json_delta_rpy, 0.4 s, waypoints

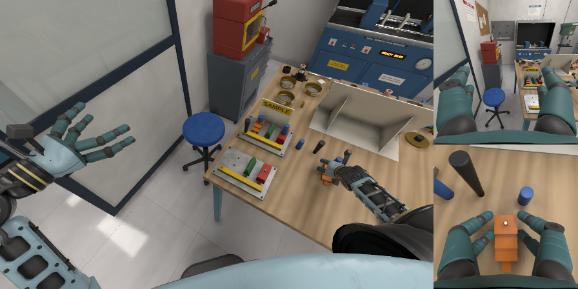R 382 -601 35, 52 -39 -76, -60 -80 0, 38, tips 19 -27 131, 19 26 130, -19 27 130, -19 -27 130. L 448 157 451, 73 -68 -7, -68 -73 -2, 112, tips 19 66 131, 19 -66 131, -19 -66 131, -19 66 131. Base. Camera 123 -20 749, 57 -14 -81, -24 -97 0

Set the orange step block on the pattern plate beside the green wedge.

{"right": {"position": {"x": 0.1, "y": -0.1, "z": -0.6}, "grip": 0.09, "thumb": {"thumb_x": 0.0, "thumb_y": 15.2, "thumb_z": -4.1}, "index": {"index_x": 0.0, "index_y": -23.1, "index_z": -6.7}, "middle": {"middle_x": 0.0, "middle_y": -23.4, "middle_z": -6.6}, "ring": {"ring_x": 0.0, "ring_y": 22.4, "ring_z": -6.6}}, "left": {"position": {"x": 0.1, "y": -0.1, "z": 0.0}}, "base": {"forward": 0.0, "left": 0.1, "turn_left": 0.0}}
